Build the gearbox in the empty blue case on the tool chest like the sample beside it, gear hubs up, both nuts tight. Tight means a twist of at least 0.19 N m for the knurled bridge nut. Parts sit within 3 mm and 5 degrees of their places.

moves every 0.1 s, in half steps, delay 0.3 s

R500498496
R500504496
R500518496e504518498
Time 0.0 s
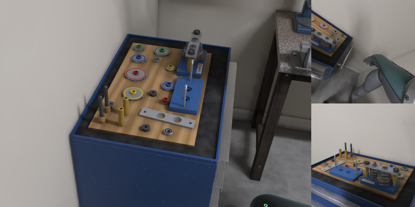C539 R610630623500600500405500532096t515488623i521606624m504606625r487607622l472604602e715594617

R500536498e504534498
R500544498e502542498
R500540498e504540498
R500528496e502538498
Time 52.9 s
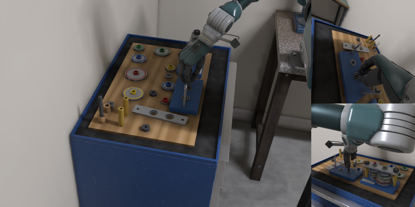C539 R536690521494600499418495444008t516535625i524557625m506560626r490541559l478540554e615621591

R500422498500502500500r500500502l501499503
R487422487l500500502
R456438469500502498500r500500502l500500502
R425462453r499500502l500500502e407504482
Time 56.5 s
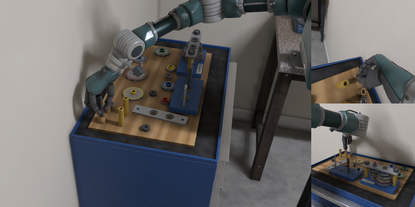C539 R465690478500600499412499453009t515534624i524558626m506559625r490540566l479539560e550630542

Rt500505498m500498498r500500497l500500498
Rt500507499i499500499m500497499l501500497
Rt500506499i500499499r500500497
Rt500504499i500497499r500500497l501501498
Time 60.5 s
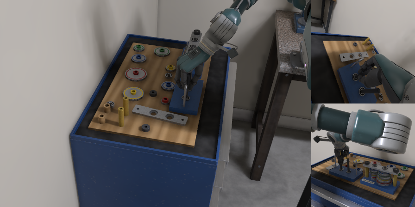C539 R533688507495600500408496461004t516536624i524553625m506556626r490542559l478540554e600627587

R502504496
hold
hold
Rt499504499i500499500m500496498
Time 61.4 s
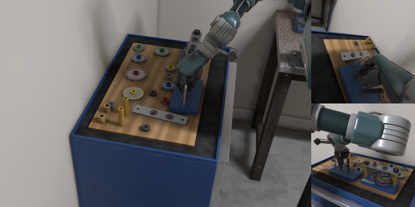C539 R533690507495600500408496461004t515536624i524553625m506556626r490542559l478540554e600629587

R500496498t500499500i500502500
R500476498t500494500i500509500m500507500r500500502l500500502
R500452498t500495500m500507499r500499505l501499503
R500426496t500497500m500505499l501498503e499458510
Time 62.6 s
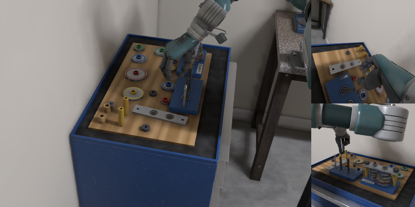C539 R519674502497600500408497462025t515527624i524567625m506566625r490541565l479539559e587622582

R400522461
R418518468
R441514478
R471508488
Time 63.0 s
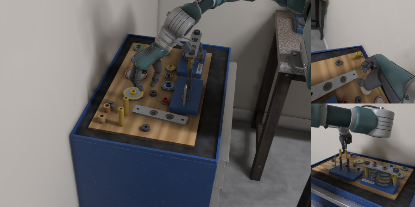C539 R499678495499600499408498462025t515527624i524567625m506567625r490541566l479539559e569625570

hold
R502498498502500500500
hold
R502500496500500500500
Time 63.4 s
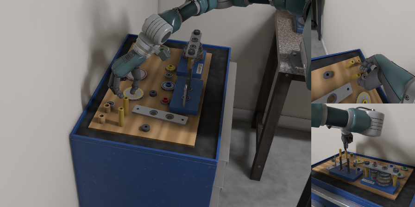C539 R483682489500600499408499462025t515527624i524567625m506567625r490541566l479539559e561627561

R502502496
R502512496
R502526496
R502532496
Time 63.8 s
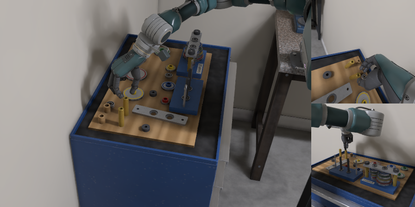C539 R483682489500600500408500462025t515527624i524567625m506567625r490541566l479539559e561627561

R502528496t500503500i500498500m500498500
R502518498500500500500t500505500i500495500m500495500
Rt500505500
R502500498t500505500i500495500m500495500
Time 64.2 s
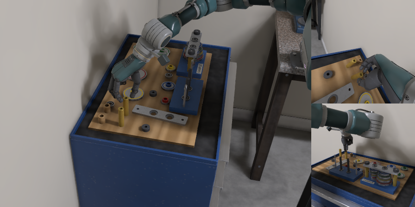C539 R483685489500600499408500462025t515527624i524567625m506567625r490541566l479539559e561629560

Rt500504500i500495500m500495500
Rt500504500i500495500m500495500
Rt500499500i500495500m501500500
Rt500503499i499499499m500499499
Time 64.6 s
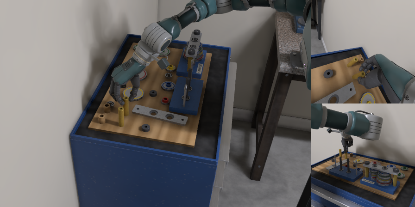C539 R483689489500600499408500462015t515532624i524562625m506562625r490541566l479539559e561630560

Rt500508498i499498499m500497498r500500498l500501499
Rt501508498i499500499r500500497l501500497
Rt500506498i500498499
R502496498r499500497l501500497
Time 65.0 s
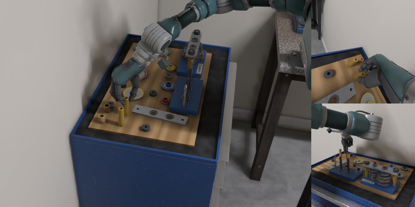C539 R483689489500600499408500462013t515532625i524558626m506560626r490541566l479539559e561630560

R502480498r499500497
R502460498t500505499e498476506
R517444511r500501498l500501499e508468523
R538440527e525468540
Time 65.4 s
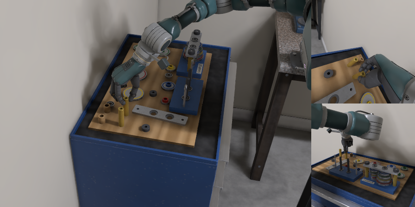C539 R483689489500600499408500462011t515533624i524559625m506560625r490541563l479539556e561630560

R559446544t500506499l500501499e546474557
R572454555t500507498m500496499e560474564
R580464560498500498500t501508498i499497500r500501498l500501499
R580466560l500500498
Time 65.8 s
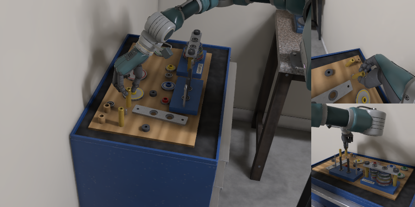C539 R487679492500600499408499462011t515533624i524559625m506560625r490541560l479540555e564625564

R578466560i499496499m500495498l500500498
R578464560t500507498r500500499
R578464560
R580466562
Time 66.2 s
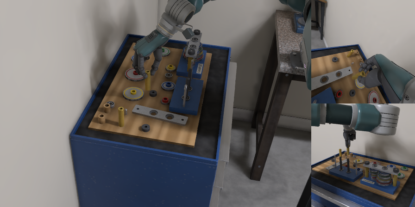C539 R502671504500600499408499462011t516534624i524559626m506560626r490542559l478541553e578620578

R580466562
R580466560
R576470557
R572476555
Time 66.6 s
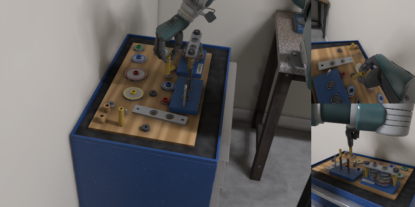C539 R518664517499600499408499462011t516534624i524559625m506560626r490542558l478541552e598616588

R555490542
R536504527
R517508511
hold
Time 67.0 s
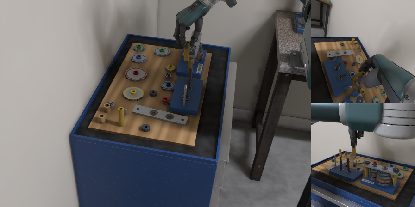C539 R534658530499600499408499461011t516534624i524559625m506560626r490542558l478541552e620611593

hold
hold
R500504498
R498512498
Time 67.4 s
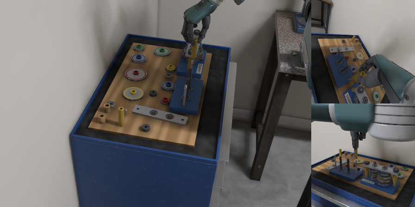C539 R539659534500600499408499461011t516534624i524559625m506560626r490542558l478541552e628610593

R498516498
R500514498
R502516498500500502500
R504518496500500504500
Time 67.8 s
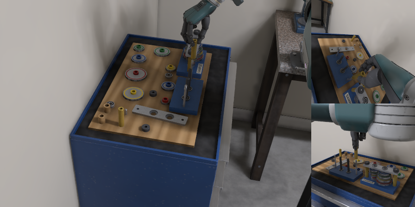C539 R539660534500600499408500461011t516534624i524559625m506560626r490542558l478541552e627610593

R504512496
R504504496
hold
hold
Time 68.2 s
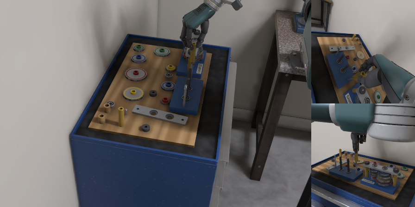C539 R538664534499600499408498461011t516534624i524559625m506560626r490542558l478541552e628611593

R502516498
R502534498
R502552498
R502560496
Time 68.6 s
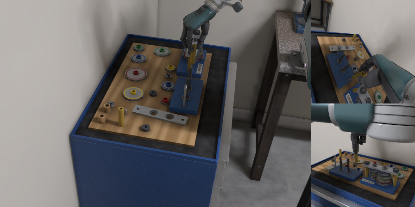C539 R539664534498600499408498461011t516534624i524559625m506560626r490542558l478541552e628611593

R502560496
R502554496
R502542498
R502528498
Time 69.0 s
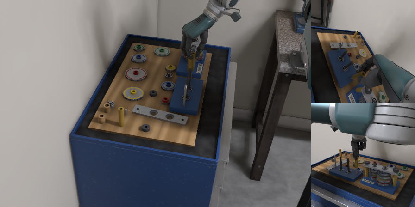C539 R539674535498600499408498462011t516534624i524559625m506560626r490542558l478541552e627613593

R502512496
hold
hold
Rt500504499i500499500m500498499
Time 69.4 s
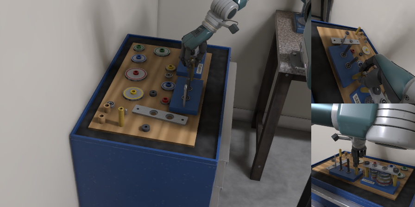C539 R539683535498600499408498462011t516534624i524559625m506560626r490542558l478541552e626615593

R500496498t500501500i500499500m500499500
Rt500499500i500501500m500501500
R500498496t500498500i500502500m500502500
Rt500498500i500503500m500503500
Rt500497500i500503500m500503500
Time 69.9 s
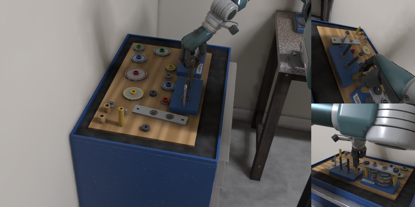C539 R539684535498600499408498461012t516533625i524559626m506560626r490542558l478541552e626615593

Rt500496500i500505500m500504500r500499502l500499502
Rt500498500r500497503l500499504
Rr500499506l500499503
Rt500501500i500499500m500499500
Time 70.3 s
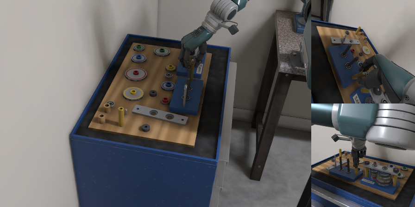C539 R538684534498600499408498462018t516530625i524562626m506563626r490542558l478541552e625615593

R502484498t500498500i500501500m500501500l501500502
R500460498r500500502
R491442487r500500502e496484502
R478438470l500500502e472490500
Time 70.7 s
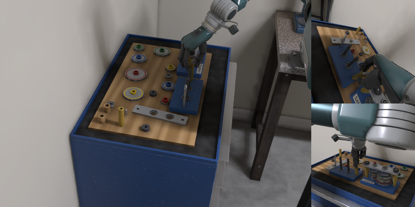C539 R539684534498600499408498462022t515528625i524565626m506565626r490541563l478539556e625615593

R453454449r500500501e430502495
R433486429l500500502
R419508418
R420516414502500500500
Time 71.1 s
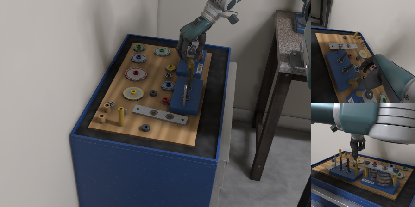C539 R535672531498600499408498462025t515526625i524566626m506567626r490541565l479539558e623613593

R422516414
R424516415
R422516414
R422516414e402520433
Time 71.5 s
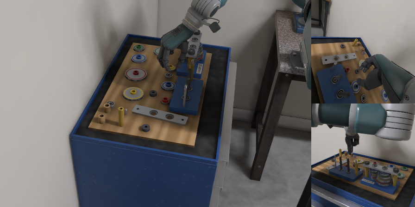C539 R519674515499600499408499461025t515526625i524566626m506567626r490540566l478539559e599618588

R420516414e409516428
R420516416e415514422
R424518417502500500500e423516419
R425516419e432512417
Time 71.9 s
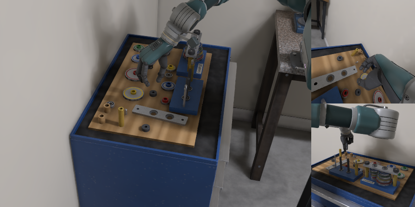C539 R502677497499600499408499461025t515526625i524566626m506567626r490540566l478539559e577624576

R437512431e445508426
R451508449
R474504470
R491500487
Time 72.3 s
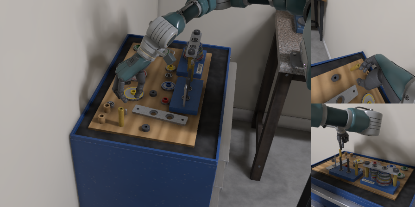C539 R485681481500600500408500461025t515526625i524566626m506567626r490540566l478539559e560626559

hold
hold
R502502498
R502514496
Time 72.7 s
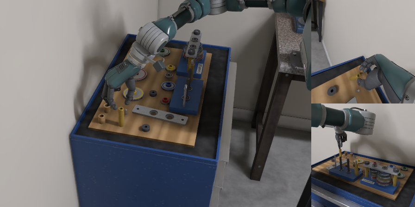C539 R480682475500600500408500461025t515526625i524566626m506567626r490540566l478539559e554627550

R504528496498500500500
R506532496
R504526498t500504500i500496500m500496500
R502516496500500500500t500506500i500494500m500494500
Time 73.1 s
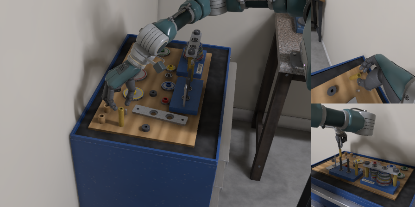C539 R480684475500600499408499461025t515526625i524566626m506567626r490540566l478539559e554628550

R502508496t500506500i500494500m500494500
Rt500506499i500493499m500493499
Rt500506499i500494499m500494499
Rt500501500i500494500m500499500
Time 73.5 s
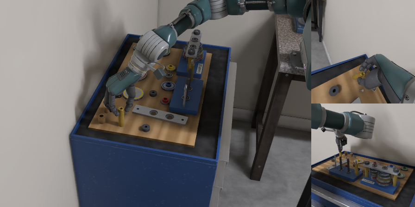C539 R480689475500600498408499461017t515530625i524562626m506562626r490540566l478539559e555631550

Rt500503499i499500500m500498499
Rt500508498i499499499m500496498r500500498l501500499
Rt500509497r500500497l501500497
Rt500509498i499496499m499494498
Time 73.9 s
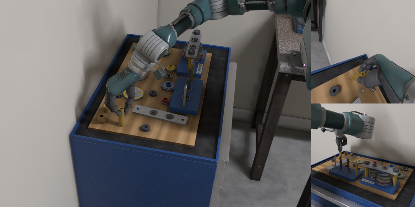C539 R480689475500600499408499461011t516532625i525557626m507559626r490540566l478539559e555631550

Rr500500497
R502494498r500500497l500500498
R502476498m500495498l500500498
R506454498r500500497l500500498
